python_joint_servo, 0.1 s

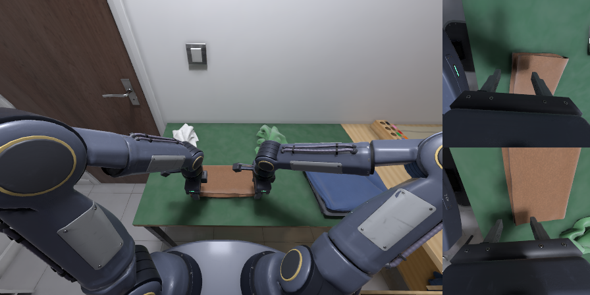R joints 31 32 62 126 -56 62 -24, 350 -138 877, 7 0 -100, 100 -1 7, 60. L joints -45 24 -22 123 -17 40 127, 351 93 877, 7 0 -100, 100 -1 7, 67. Torso joints 451. Base. Head 0 49. Camera 50 -1 1462, 66 0 -75, 0 -100 0
right.servo_j([0.549, 0.550, 1.076, 2.193, -0.983, 1.075, -0.416])
right.gripper.move(0.060)
left.servo_j([-0.787, 0.416, -0.387, 2.153, -0.303, 0.699, 2.215])
left.gripper.move(0.067)
torso.move(0.451)
base.move(0.000, 0.000, 0.000)
head.move(0.000, 0.851)

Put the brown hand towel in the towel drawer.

right.servo_j([0.490, 0.613, 1.003, 2.213, -1.143, 1.019, -0.297])
right.gripper.move(0.066)
left.servo_j([-0.789, 0.488, -0.412, 2.169, -0.347, 0.562, 2.255])
left.gripper.move(0.071)
